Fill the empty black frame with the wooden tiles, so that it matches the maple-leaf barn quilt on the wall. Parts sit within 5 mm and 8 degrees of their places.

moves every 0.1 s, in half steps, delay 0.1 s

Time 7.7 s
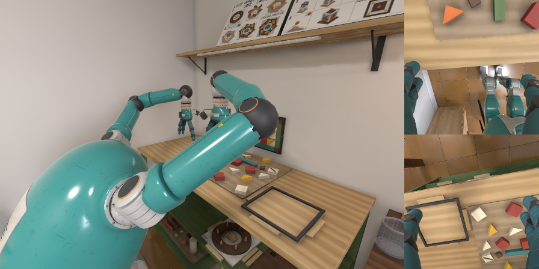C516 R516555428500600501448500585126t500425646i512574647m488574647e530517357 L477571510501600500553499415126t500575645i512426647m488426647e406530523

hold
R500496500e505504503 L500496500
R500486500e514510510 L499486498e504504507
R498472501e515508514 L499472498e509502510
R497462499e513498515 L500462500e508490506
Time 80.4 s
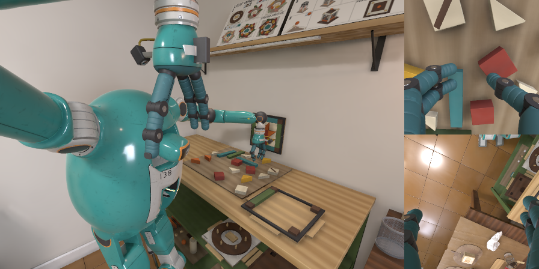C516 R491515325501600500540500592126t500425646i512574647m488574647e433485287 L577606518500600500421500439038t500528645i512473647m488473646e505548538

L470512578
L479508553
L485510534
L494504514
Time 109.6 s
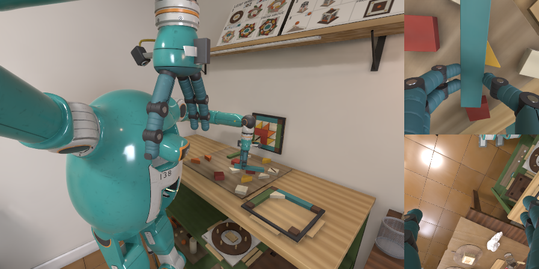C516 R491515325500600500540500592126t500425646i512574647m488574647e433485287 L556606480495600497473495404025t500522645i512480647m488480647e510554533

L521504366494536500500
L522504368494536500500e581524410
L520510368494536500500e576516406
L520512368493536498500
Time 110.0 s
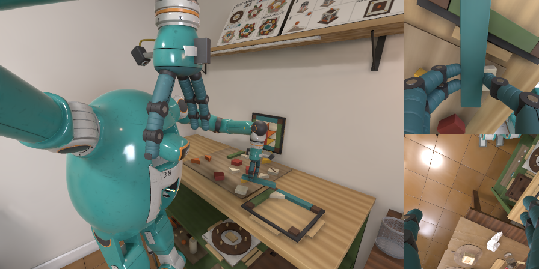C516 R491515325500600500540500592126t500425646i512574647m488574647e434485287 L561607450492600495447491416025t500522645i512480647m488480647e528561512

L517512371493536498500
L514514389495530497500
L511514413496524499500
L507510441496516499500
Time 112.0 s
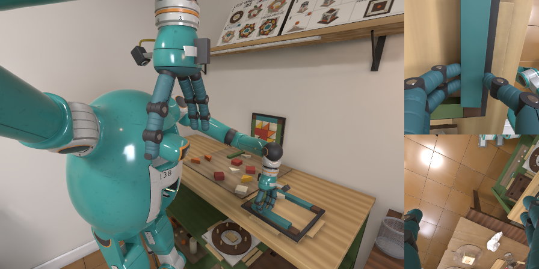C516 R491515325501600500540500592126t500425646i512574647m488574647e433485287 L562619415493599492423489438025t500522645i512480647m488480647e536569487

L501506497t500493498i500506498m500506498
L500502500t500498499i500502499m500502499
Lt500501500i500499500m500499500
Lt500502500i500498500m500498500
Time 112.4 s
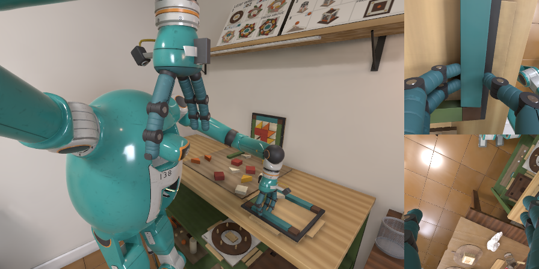C516 R491515325501600500540500592126t500425646i512574647m488574647e434485287 L562620414492599494423490437026t500523645i512479647m488479647e536569485

Lt500503500i500497500m500497500
Lt500502500
Li500498500m500497500
Lm500498500
Lm500499500
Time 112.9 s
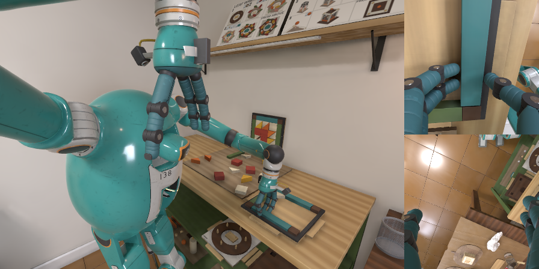C516 R491515325501600500540500592126t500425646i512574647m488574647e434485287 L562620414492599494423490437032t500525646i512476647m488476647e536569485

L497500497
L494500495e496508495
L494500495
hold
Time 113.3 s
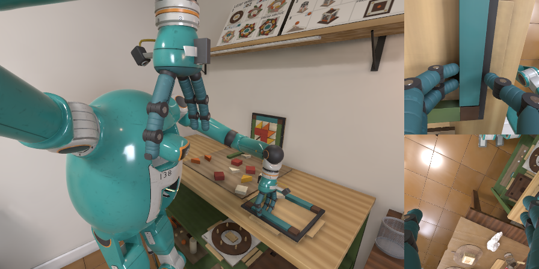C516 R491515325501600500540500592126t500425646i512574647m488574647e434485287 L561620414492599494423490437033t500525646i512476647m488475647e536570485

hold
L503494501
L503482503
L503458503
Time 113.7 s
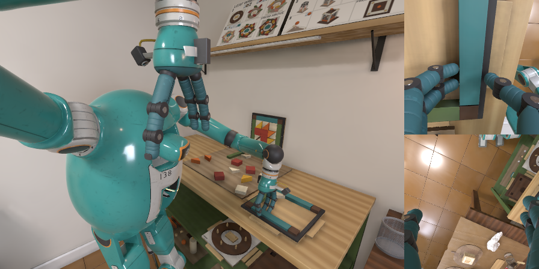C516 R491515325501600500540500592126t500425646i512574647m488574647e434485287 L561619414492599494423490437033t500525646i512475647m488475647e536570484

L502444506500498500500t500503500i500498500m500498500
L501456525497488503500e507474529
L501480550495476506500i500498500m500498500e495476558
L500488582495462506500e477480589
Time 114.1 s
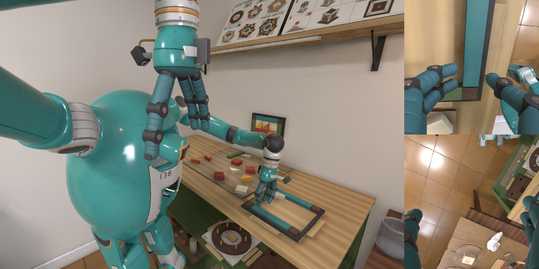C516 R491515325501600500540500592126t500425646i512574647m488574647e433485287 L561610418491599492427488433036t500528646i512474647m488474647e538565488

L500486609494450506500i500499500e458482609
L497488626495444506500e441478621
L498490630497444505500e431468615
L499492634499444503500e423456612
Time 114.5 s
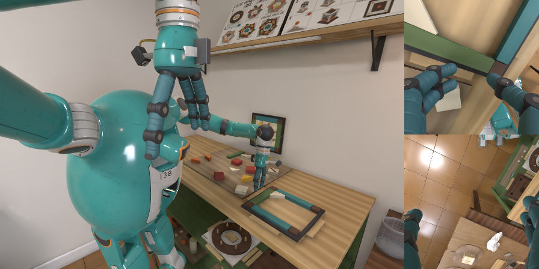C516 R491515325501600500540500592126t500425646i512574647m488574647e434485287 L561607442492599485457483411038t500528646i512473647m488473647e530561511

L497494633500446500500e419448603
L496498635500450500500e415440591
L498496635501452497500e415434577
L495498633504456499500
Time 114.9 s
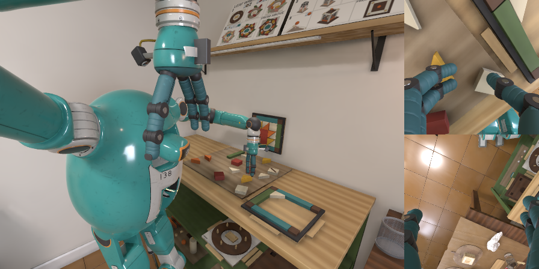C516 R491515325501600500540500592126t500425646i512574647m488574647e434485287 L561605471500598482495482402038t500528646i512473647m488473647e512549534

L496502635503458501500
L496502637505460503500e428466537
Re500498500 L496502635507464502500e435488526
L496502635507466502500
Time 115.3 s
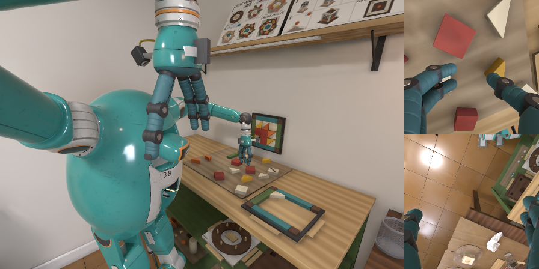C516 R491515325501600500540500592126t500425646i512574647m488574647e433485287 L560605500505599485525484405038t500528646i512473647m488473647e494538545

L495502633509470503500
L495504633510472505500
L496508629510476505500
L496512631510478505500
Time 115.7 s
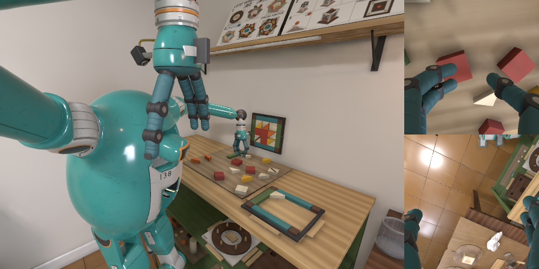C516 R491515325501600500540500592126t500425646i512574647m488574647e433485287 L560605533505600492548491413038t500528646i512473647m488473647e483536549

L496514629511480507500
L497514612510486505500
L500512588508490504500
L499510559506494505500
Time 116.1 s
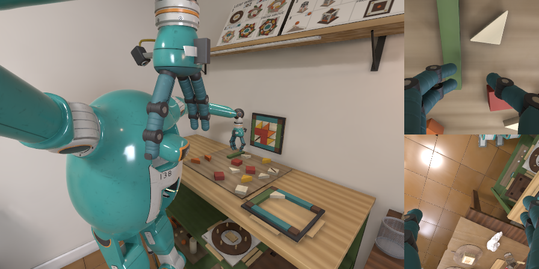C516 R491515325501600500540500592126t500425646i512574647m488574647e433485287 L559608556502600498558497419038t500528646i512473647m488473647e484536548

L500506535505496503500
L501504516
hold
L500500500
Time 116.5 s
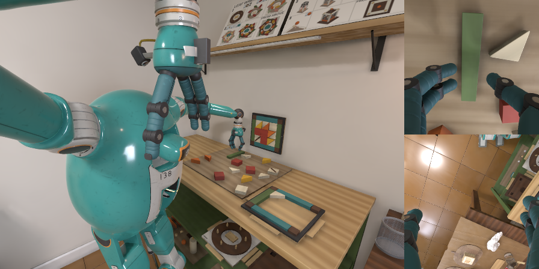C516 R491515325501600500540500592126t500425646i512574647m488574647e433484287 L559609563500600500560500420038t500528646i512473647m488473647e487537547

hold
L500504500
L500520500
L501536502502500499500
L503540501
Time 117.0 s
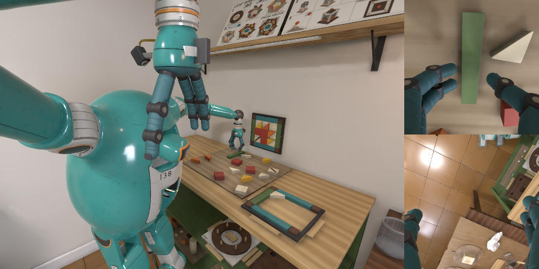C516 R491515325501600500540500592126t500425646i512574647m488574647e433484287 L559612563500600500560500420038t500528646i512473647m488473647e487538547

L502536499i500501500m500501500
L500526500t500496499i500503499m500504499
L500518500t500498500i500502500m500502500
Lt500496499i500503499m500503499
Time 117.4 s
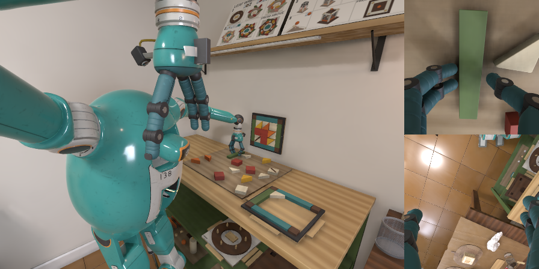C516 R491515325501600500540500592126t500425646i512574647m488574647e433484287 L559619564500600501560501420034t500526645i512475646m488475646e488543546

L500502500t500500501i500500501m500499500
Lt500497500i500504500m500504500
Lt500496500i500504500m500504500
Lt500495500i500505500
Lt500495500i500505500m500505500
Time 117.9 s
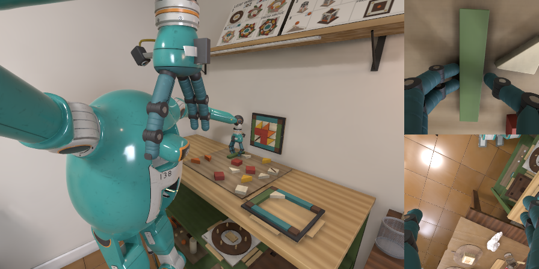C516 R491515325501600500540500592126t500425646i512574647m488574647e433484287 L559619564500600501560501420029t500524645i512477647m488478647e488543546

Lt500499500i500501500m500501500
Lt500496499i500503499m500503499
Lt500492497i500506498m500506498
Lt500490496i500507497m500507497
L500498500m500507498
L500488500t500490497i500508498m500508498
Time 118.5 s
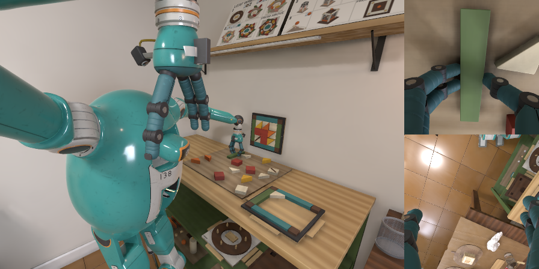C516 R491515325501600500540500592126t500425646i512574647m488574647e433485287 L559619564500600501560501420025t500522645i512479647m488479646e488543546

L500476500
L500464500
L500456500e494482506
Re506506498 L498460501
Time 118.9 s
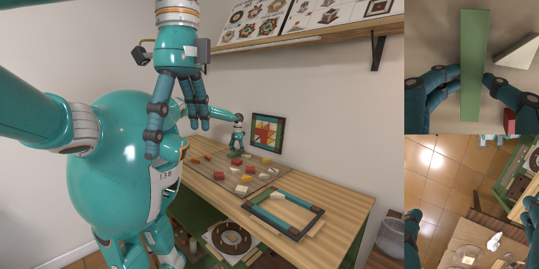C516 R491515325501600500540500592126t500425646i512574647m488574647e433484287 L560614564500600501560501420025t500521645i512479647m488479646e488540547

L498470501
L500484500
hold
hold
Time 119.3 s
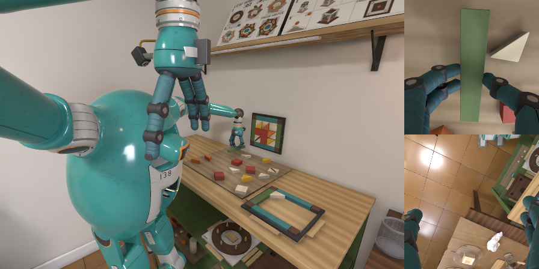C516 R492515325501600500540500592126t500425646i512574647m488574647e434485287 L560607563500600501560501420025t500521645i512479647m488479646e487536548

hold
hold
hold
L504498480497500497500
L509494455494500494500
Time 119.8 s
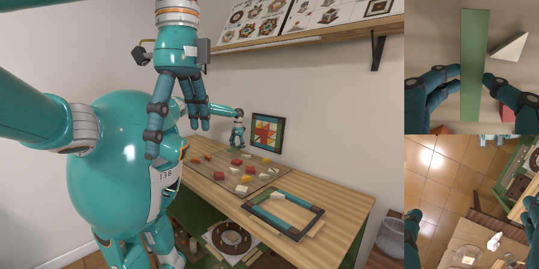C516 R491515325501600500540500592126t500425646i512574647m488574647e434485287 L560608563501600501560500420025t500521645i512479647m488479646e487537548

L517490426489500491500
L526490400487498491500
L529490384487498491500
L529492378486500494500
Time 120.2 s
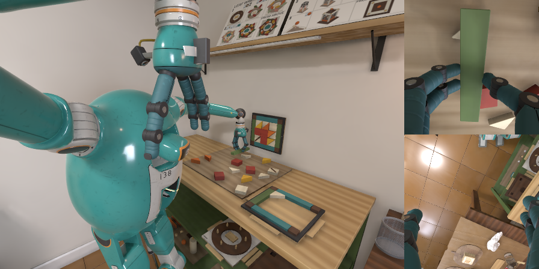C516 R491515325501600500540500592126t500425646i512574647m488574647e434485287 L564606544507600493561490421025t500521645i512479647m488479646e485537548

L531494375486500496500
L531496375489500497500
L531500375490500501500
L530502374490500503500e557526474
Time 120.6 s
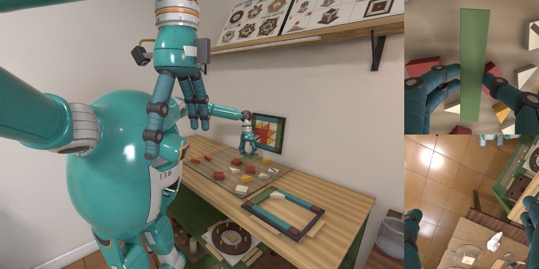C516 R491515325501600500540500592126t500425646i512574647m488574647e434485287 L570605517509598484560482422025t500521645i512479647m488479646e491538546

L530500374492500502500
L530502374495500504500
L530502374497500505500
L531502371
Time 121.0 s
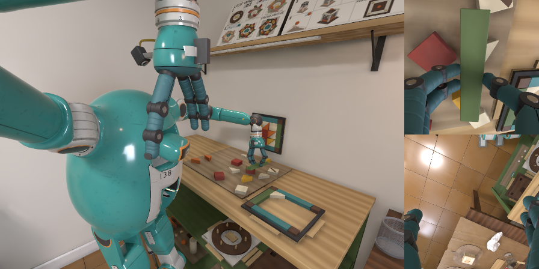C516 R491515325501600500540500592126t500425646i512574647m488574647e434485287 L577606486506598480562481424025t500521645i512479647m488479646e509547536

L531502371501502502500
L529502372503502503500
L530502374504500501500e572544409
L528502374506500500500
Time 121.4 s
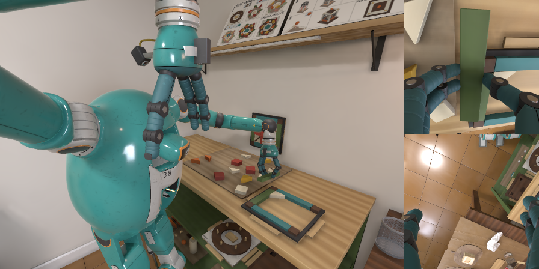C516 R491515325501600500540500592126t500425646i512574647m488574647e434485287 L583607462504598482562483423025t500521645i512479647m488479646e522554523

L528506372506500500500
L529506372505498496500
L528512374507498496500
L526514379507500496500
